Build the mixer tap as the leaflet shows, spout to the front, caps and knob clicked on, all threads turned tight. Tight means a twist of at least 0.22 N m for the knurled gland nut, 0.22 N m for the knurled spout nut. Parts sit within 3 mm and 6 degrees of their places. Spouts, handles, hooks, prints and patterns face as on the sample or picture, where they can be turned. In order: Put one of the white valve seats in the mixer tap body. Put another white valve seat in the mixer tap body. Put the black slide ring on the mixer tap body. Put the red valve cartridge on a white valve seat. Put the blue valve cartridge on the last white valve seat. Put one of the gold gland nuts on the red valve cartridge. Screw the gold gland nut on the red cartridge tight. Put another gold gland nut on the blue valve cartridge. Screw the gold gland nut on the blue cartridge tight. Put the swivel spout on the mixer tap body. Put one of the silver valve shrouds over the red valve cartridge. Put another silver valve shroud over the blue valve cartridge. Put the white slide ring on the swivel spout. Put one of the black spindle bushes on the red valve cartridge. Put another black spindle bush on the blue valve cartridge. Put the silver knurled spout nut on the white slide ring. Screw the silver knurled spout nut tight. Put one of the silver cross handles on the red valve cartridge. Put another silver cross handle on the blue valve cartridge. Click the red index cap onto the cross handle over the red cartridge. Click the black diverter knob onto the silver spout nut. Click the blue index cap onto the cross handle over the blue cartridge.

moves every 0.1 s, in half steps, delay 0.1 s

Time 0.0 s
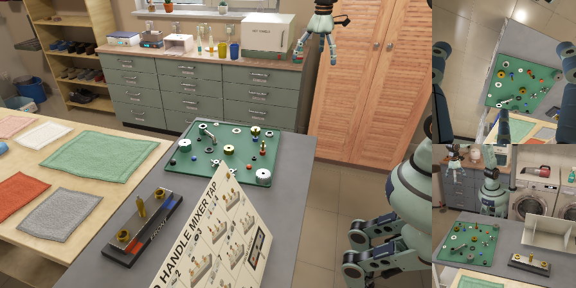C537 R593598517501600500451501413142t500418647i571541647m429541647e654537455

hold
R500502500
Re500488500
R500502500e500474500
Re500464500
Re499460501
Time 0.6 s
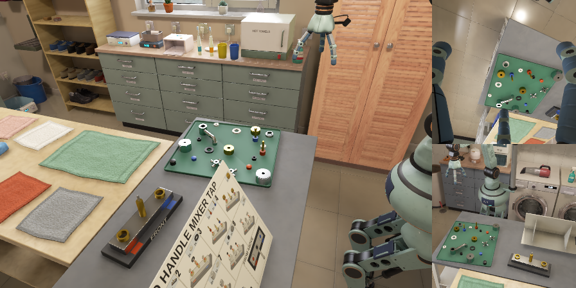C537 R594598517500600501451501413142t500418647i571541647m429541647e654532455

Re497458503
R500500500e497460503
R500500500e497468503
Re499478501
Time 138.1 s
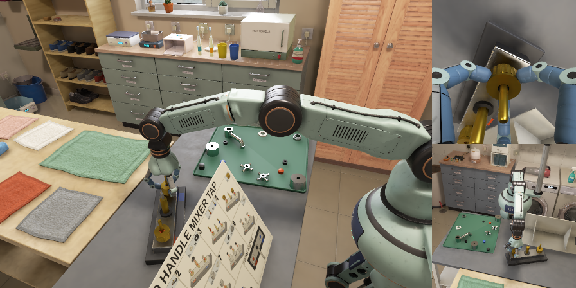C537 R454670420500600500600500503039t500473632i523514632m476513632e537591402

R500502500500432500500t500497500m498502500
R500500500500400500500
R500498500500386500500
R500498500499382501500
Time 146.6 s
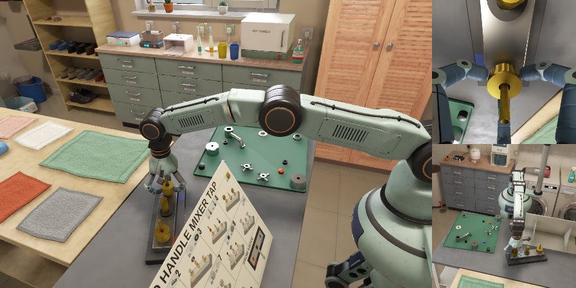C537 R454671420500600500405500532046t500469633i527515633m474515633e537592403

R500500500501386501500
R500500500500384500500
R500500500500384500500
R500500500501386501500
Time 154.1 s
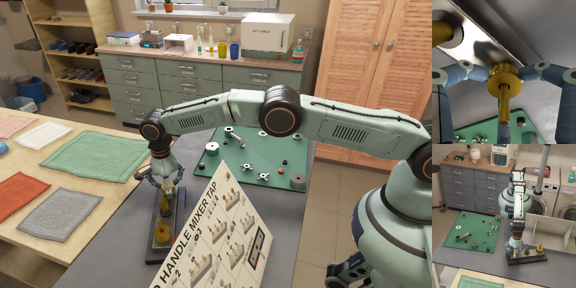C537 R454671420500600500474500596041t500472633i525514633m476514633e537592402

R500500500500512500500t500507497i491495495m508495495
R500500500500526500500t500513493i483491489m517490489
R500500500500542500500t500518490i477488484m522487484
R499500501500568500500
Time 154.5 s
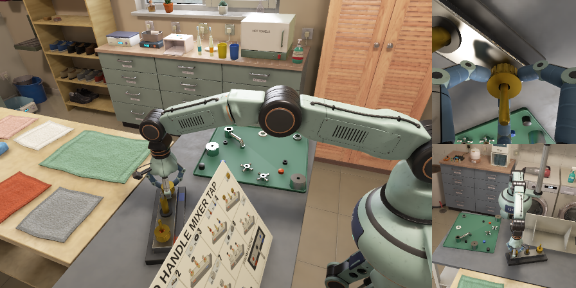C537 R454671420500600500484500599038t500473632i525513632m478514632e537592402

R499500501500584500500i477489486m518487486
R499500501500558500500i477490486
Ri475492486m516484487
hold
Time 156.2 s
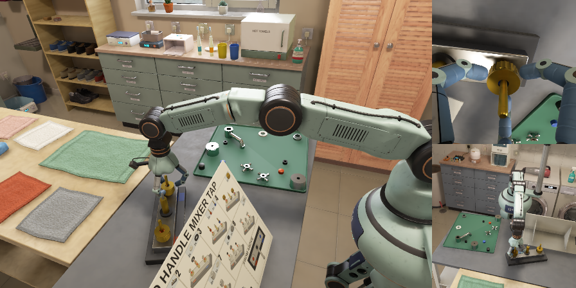C537 R454667420500600500533500594047t500469633i528515633m474517633e538589402

R510424509m499499500
R528444528500502500500
R549464553500504500500
R569482573500506500500
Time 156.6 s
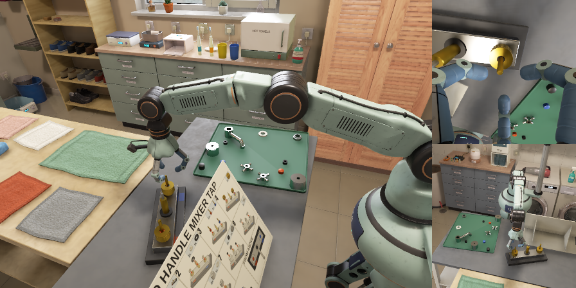C537 R458653424500600500534500594047t500469633i528515633m473516632e543576405

R576494585500506500500
R578502592500506500500
R574508594500506500500
R570512599501508499500
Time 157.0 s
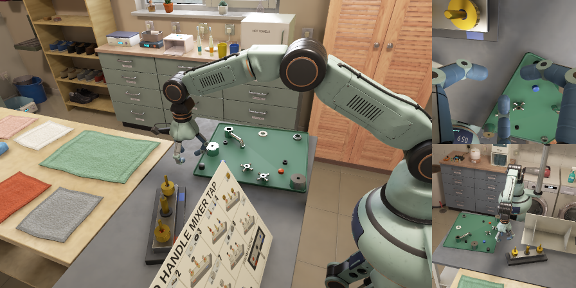C537 R475652443499600500538500592047t500469633i528516633m472516632e554563414

R564514599501508499500
R562516602501508499500
R559518605500508500500
R556520608500508500500
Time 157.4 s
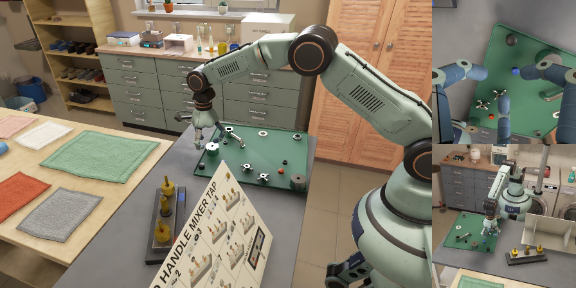C537 R488654462500600500543500590047t500469633i528516633m472516632e558561422

R549522607501508499500
R545524608501508499500
R542526611500506500500
R538526613500506500500
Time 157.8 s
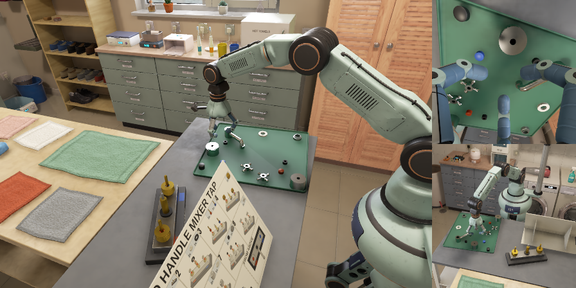C537 R500659486500600500549500587047t500469633i528516633m472516632e562567434

R533528606501508499500
R527528595503506500500
R519526574501504501500
R512522549501506501500
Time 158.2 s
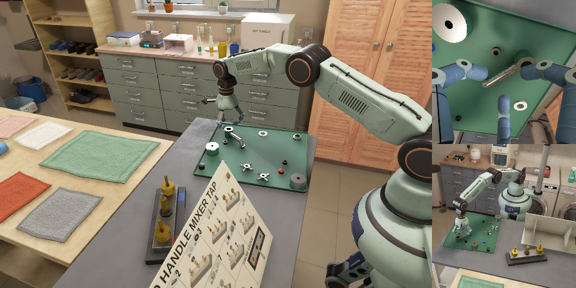C537 R507665509500600500553500585047t500469633i528516633m472516632e565582447

R507516528
R501506511
hold
hold
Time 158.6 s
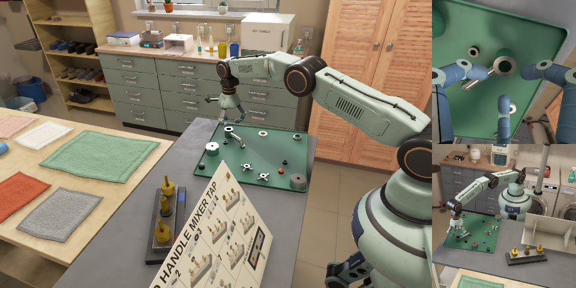C537 R509668516500600500555500584047t500469633i528516633m472516632e565591452

R497514500i499500500
R496530502t500502500i496498499m504498499
R496542502t500499500i499500500m501500500
R499546501t500503499i496498498m504498498
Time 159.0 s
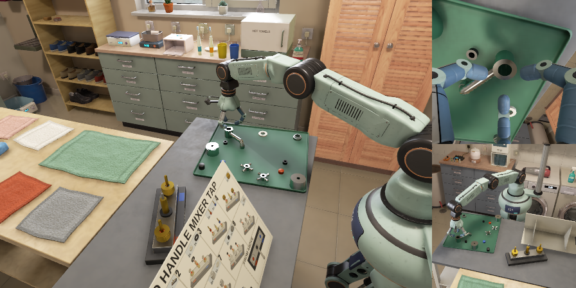C537 R509672516500600500555500584046t500469633i527515632m473515632e565594452

R499536501t500499500i501501501m499501501
R500524500t500501500i502501501
R500510500t500499500i502501501
hold
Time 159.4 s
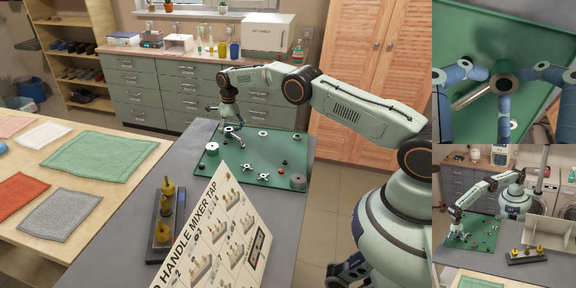C537 R509680517500600500555500584045t500469633i526515633m474515633e564598453

hold
hold
Rt500503500i496497500m504497500
hold
Rt500503500i496497500m505497500
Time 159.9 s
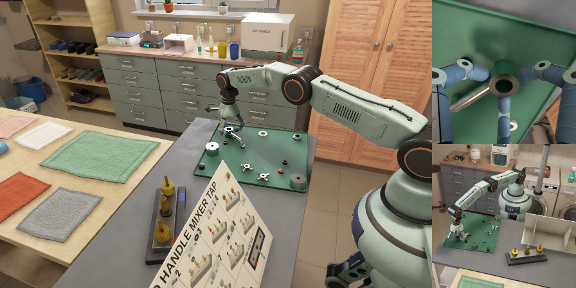C537 R509680517500600500555500584042t500470632i525514633m475514633e564598453

Rt500505500i495498500m505497500
Rt500505500i495498500m505498500
Ri500500499m505497500
Rt500502499i495497497m505497497
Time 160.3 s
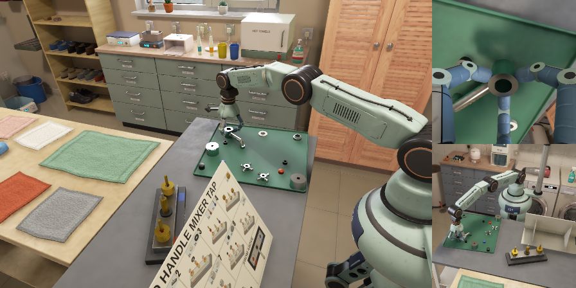C537 R509680517500600500555500584033t500475633i521512633m479512633e564598453

Rt500509494i485491489m515491489
Rt500516489i477487482m522487481
Rt500513493i482490488m518490487
R498490496t500513493i482489488
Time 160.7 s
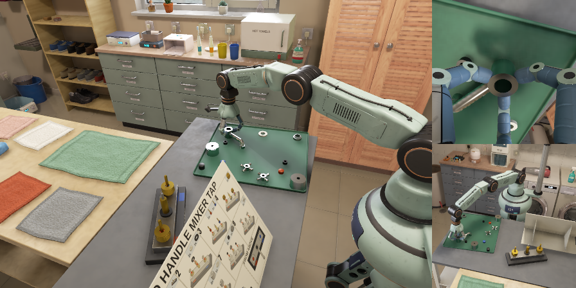C537 R509680517500600500555500584031t500475632i520512632m481511632e564598453

R494474489500498500500i481489487m518489486
R484462467500494500500t500513492m519489485
R473454438499486499500t500515491i479488485m520488484
R463452413499480499500t500516489i477487483m522487481
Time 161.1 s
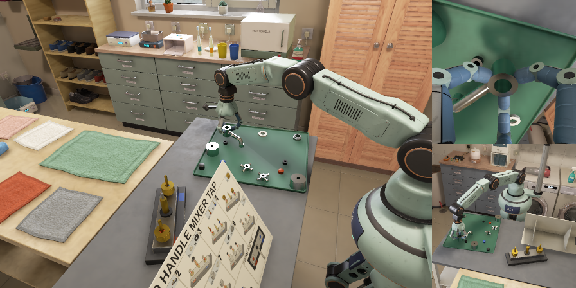C537 R505673509500600500550500586031t500476632i520511632m481511633e563588448

R457452399500476500500t500518488i476486481m524486479
R455456395500476500500
R454458393499474499500
R454460393499472499500
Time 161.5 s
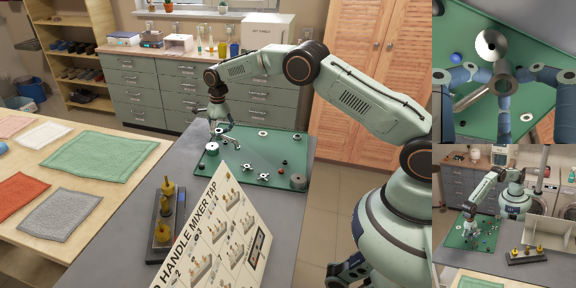C537 R495663487500600501533499594031t500476632i520512632m481512633e559573435

R454462393499470499500
R452464392499468499500
R452464392497468500500
R454464393497468500500
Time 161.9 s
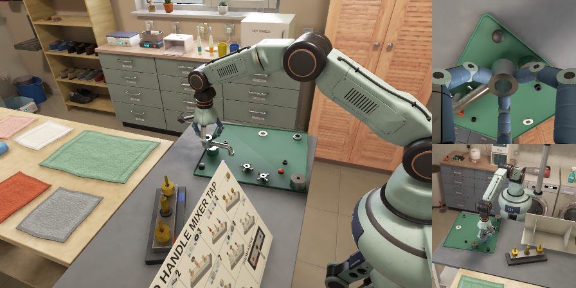C537 R485656466500600501513499599031t500476632i520512632m481512633e556567425

R455466392499468499500
R454470393500468500500
R452470392499468501500
R452470392497470500500
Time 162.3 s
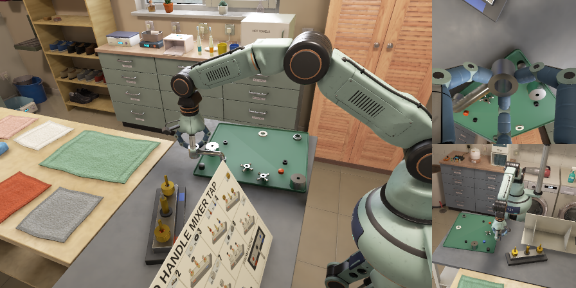C537 R474649439500600500485500599031t500476632i520512632m481512633e552563411

R451472391499470499500
R454476390500470500500
R454478390500472500500
R457484396499474499500
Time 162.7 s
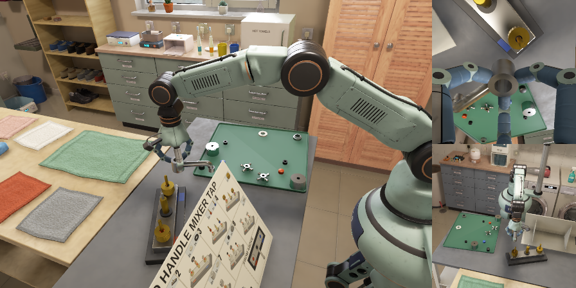C537 R463643415500600501463499593031t500476632i520512632m481512633e547566399

R459492406499474499500
R467502427499476501500
R478512450499480501500
R490512475500486500500
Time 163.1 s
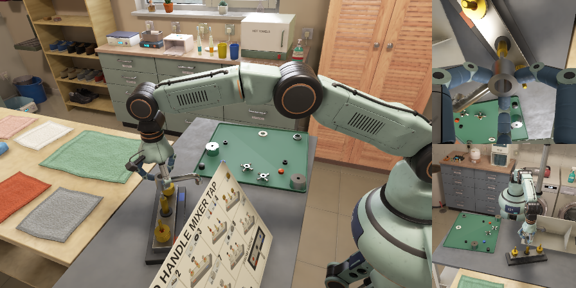C537 R455643400500600500449500586031t500476632i520512632m481512633e542573392

R498506490
R500500500
hold
hold
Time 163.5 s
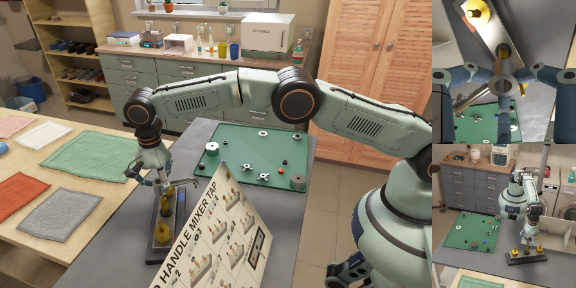C537 R455644398500600500445500584031t500476632i520512632m481512633e541576391

hold
R501506501499508499500
R502514504498514496500
R502524504500510497500
R500532500i476486482m523485478
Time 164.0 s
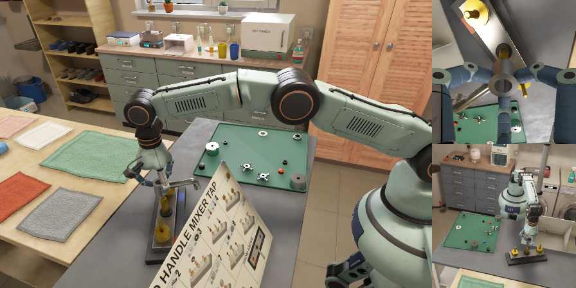C537 R455646398501600499450501586031t500476632i520512632m481512633e540577391

R501538499
R500544500
R501546501
R501546501
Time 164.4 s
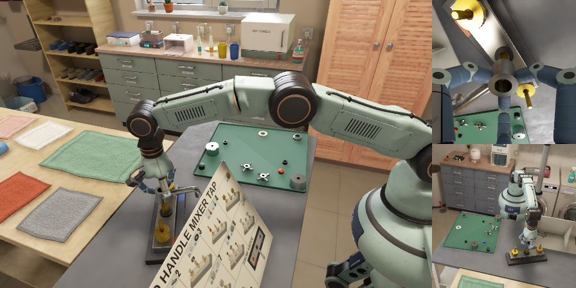C537 R455655398501600500451501587031t500476632i520512632m481511632e539580391

R500544500
R500540500
R500528500
R500518500
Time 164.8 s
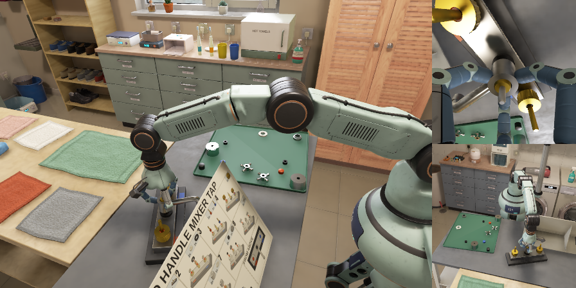C537 R455665398501600500451501587031t500476632i520511632m481511632e538583392

R500508500
hold
hold
R501502501t500510495i487493493m513491491
Rt500501500i499500500m501500500
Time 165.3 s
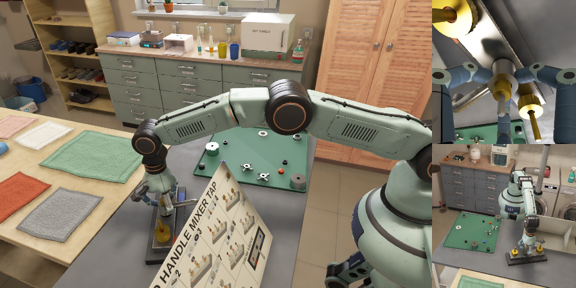C537 R455666398501600500451501587031t500476632i520511632m481511632e538583392

Rt500498500i502501500m498501500
R500502500t500496500i504502500m496502500
Rt500492501i509505503m490506502
Rt500487507i513507508m486508507
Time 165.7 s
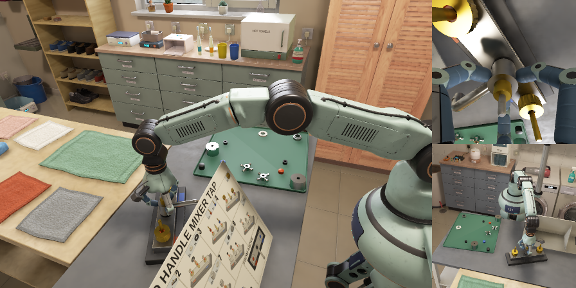C537 R455667398501600500451501587040t500471633i524514633m477514633e538583392

Rt500489507i509505507m490506507
Rt500495505
Rm499500501
hold
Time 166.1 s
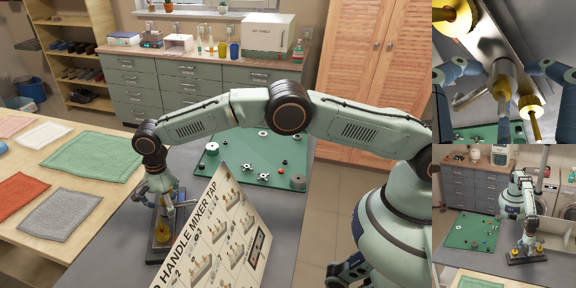C537 R455667398501600500451501587061t500461639i533519640m467520640e538583392

hold
hold
hold
hold
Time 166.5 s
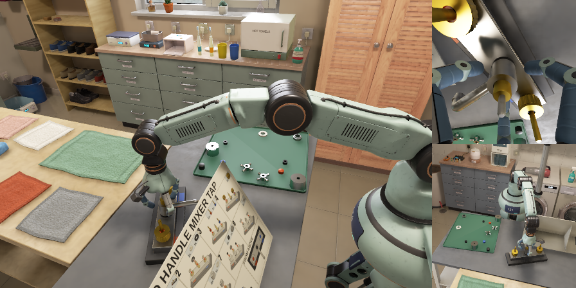C537 R455667398501600500451501587061t500462640i533519640m467519640e538583392

R500488500
R500468500
R503448508500502500500
R508434521500506500500
